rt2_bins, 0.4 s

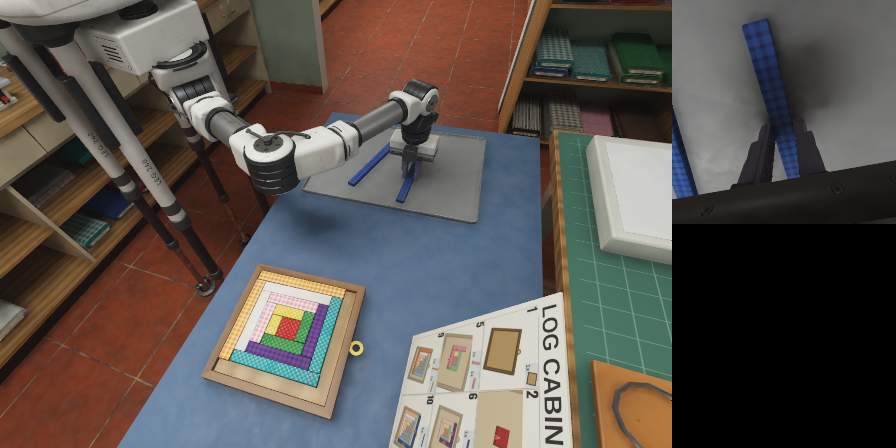R 721 221 21, 0 0 -100, 99 14 0, 21. Base. Camera 958 -429 638, -40 50 -77, 84 54 -9

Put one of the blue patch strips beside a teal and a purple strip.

0 128 127 134 128 128 128 255 128 128 128
